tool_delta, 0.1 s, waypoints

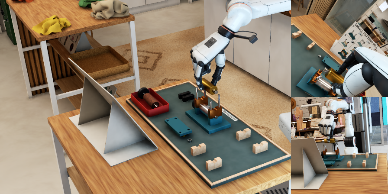R 171 819 1645, -6 99 11, -90 0 -43, 15, tips 21 40 177, 21 90 178, 10 63 89, -14 60 80, -31 60 72. Camera 994, -4 46 89, 100 8 0

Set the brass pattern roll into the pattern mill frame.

R506500551500500499485t503532490i505469488m500499500r499500500l501499500
